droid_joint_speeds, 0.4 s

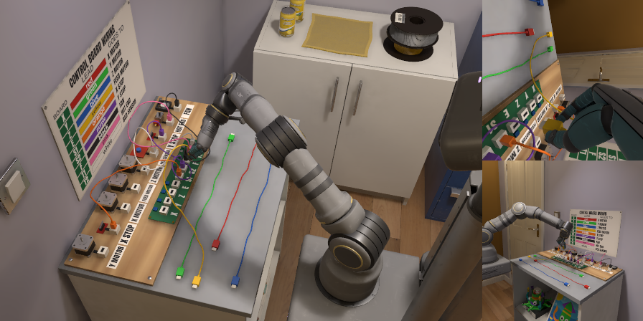R joints 21 49 -39 73 -104 -94 8, 511 -237 999, 59 4 -81, -2 100 3, 5, tips 14 28 105, 13 53 105, 6 37 56. Torso joints 572. Base. Camera 161 612 1960, 16 -66 -74, -97 -24 0

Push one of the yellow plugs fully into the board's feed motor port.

[0.00, 0.36, 0.14, -0.13, 0.15, 0.24, -0.12, 1.00, 0.002, 0.006, -0.002, 0.002, -0.013, -0.004, 0.000, 0.000, -0.003, 0.000, 0.000, 0.000, 0.000]
